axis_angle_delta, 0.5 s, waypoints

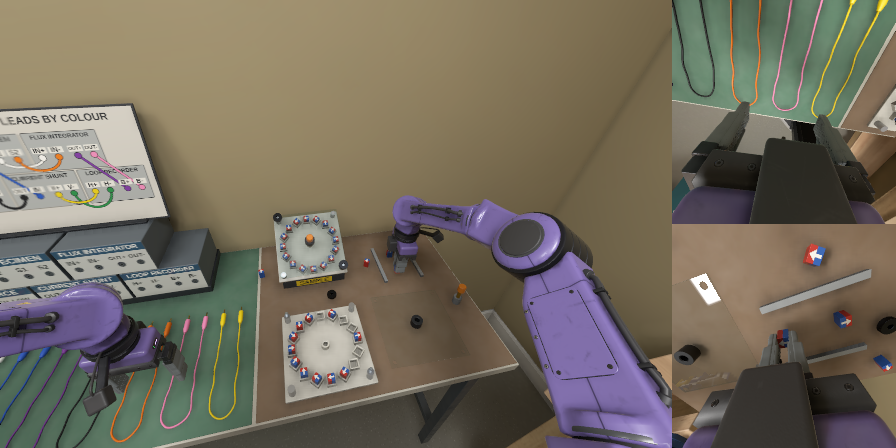R 643 -322 46, 1 0 -100, 99 -14 1, 15. L 410 280 122, 0 0 -100, 0 -100 0, 94. Base. Camera 136 -18 652, 77 -16 -62, -20 -98 0

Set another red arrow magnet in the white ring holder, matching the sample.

right position: -15.1 12.6 1.9; rotation: 0.00 0.06 1.00 5.0; gripper: 0.0
left position: -0.1 0.0 0.0; rotation: -0.17 -0.99 -0.02 0.1
base: 0.0 0.0 0.0
